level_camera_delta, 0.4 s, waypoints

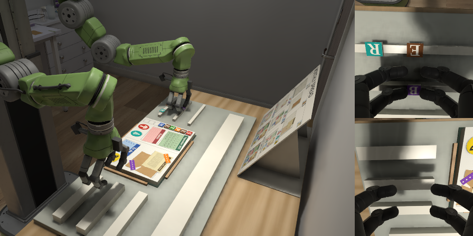R -160 553 584, 0 100 0, 43 0 91, 47, tips 18 -31 131, 18 32 131, -18 32 130, -18 -31 131. L 35 630 1077, 0 100 0, 43 0 90, 16, tips 19 16 131, 18 -16 131, -18 -16 131, -18 16 131. Base. Camera 657, 2 53 85, 100 -5 0

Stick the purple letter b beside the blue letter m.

R500500500500500500501t500500499i500500500m500500500r500500500 L500497500500500500494t500499498i500506497m500505497r500495497 B500500500
